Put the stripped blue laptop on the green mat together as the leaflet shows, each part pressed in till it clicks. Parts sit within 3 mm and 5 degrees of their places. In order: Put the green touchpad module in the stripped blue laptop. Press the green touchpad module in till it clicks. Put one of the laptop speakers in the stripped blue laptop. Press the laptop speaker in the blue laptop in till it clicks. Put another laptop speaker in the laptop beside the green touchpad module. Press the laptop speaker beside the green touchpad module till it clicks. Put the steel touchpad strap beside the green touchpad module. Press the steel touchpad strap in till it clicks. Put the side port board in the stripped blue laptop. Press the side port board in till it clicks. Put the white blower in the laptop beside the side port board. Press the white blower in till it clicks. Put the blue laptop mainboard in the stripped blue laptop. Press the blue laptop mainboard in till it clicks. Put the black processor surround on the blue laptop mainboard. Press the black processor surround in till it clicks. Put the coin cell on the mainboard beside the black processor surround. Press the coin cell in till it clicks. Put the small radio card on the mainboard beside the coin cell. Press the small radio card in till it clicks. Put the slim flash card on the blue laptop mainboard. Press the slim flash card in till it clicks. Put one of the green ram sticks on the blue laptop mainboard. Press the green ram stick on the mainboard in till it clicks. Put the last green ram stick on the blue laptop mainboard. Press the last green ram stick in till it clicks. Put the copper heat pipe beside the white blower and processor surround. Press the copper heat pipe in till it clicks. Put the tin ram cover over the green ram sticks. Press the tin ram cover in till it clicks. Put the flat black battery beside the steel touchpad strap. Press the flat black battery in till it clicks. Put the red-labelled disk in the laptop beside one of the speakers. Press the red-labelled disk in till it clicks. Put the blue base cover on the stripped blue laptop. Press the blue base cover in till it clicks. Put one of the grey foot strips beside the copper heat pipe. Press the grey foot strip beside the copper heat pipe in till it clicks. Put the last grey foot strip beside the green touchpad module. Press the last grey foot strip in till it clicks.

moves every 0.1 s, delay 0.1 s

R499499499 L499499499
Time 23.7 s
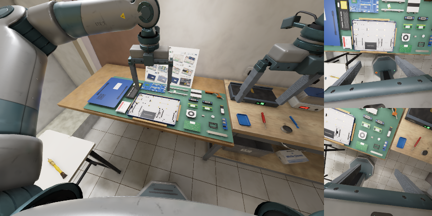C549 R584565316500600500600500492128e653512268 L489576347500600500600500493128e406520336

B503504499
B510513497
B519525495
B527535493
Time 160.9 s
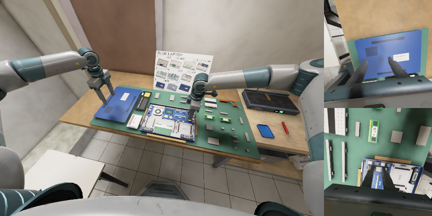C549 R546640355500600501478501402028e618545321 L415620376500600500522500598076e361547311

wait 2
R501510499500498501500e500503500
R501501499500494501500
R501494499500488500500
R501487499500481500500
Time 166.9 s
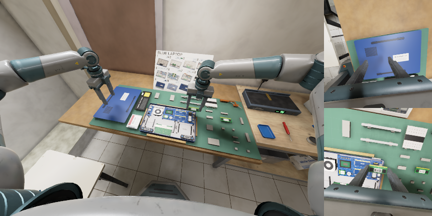C549 R545628361500600500598500479069e616537320 L415620375500600500522500598076e360546309

R456511506
R469518504
R482521502
R492520501
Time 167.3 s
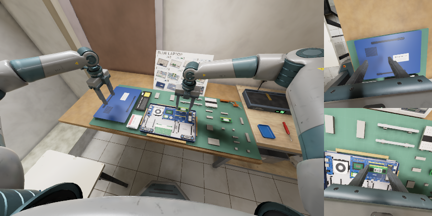C549 R533632363500600500598500479069e607540325 L415620374500600500522500598076e361546309

R497515500
hold
hold
hold
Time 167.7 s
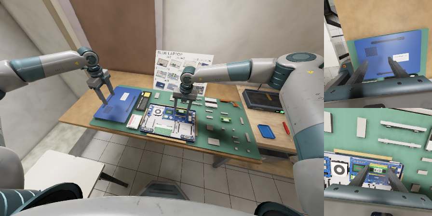C549 R532637363500600500598500479069e605544327 L415620374500600500522500598076e360546309

hold
hold
R501500499500501500500
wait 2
R501499498
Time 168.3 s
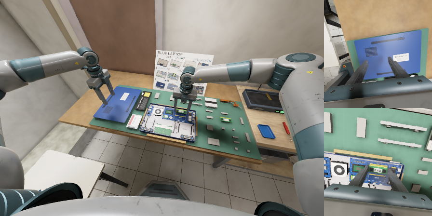C549 R532637363500600500598500478069e605544327 L415620374500600500522500598076e360546309

hold
hold
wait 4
R501501500
R502503500
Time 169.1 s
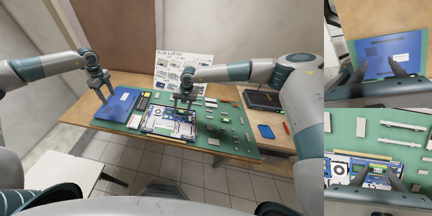C549 R532637363500600500598500478069e605544327 L415620374500600500522500598076e360546309

R502505499
R501505499
R501504499
hold
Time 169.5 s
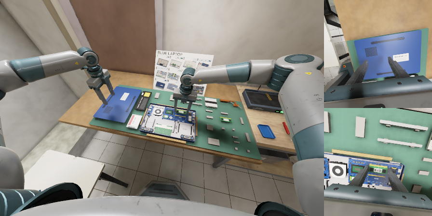C549 R532639363500600500598500478069e605545327 L415620374500600500522500598076e360546309

R501501499
R501500499500500500504
hold
hold
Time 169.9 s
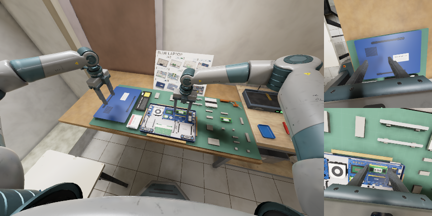C549 R532640363500600500598500478073e605545327 L415620375500600500522500598076e360546309

R501497499
R501494498
R500493498
R500495497
hold
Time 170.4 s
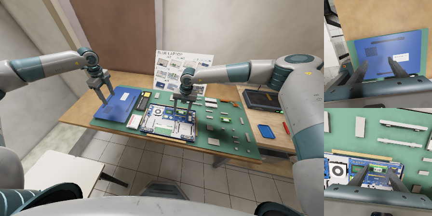C549 R532639363500600500598500478073e605545327 L415620374500600500522500598076e360546309

hold
hold
R501499498501500500465
hold
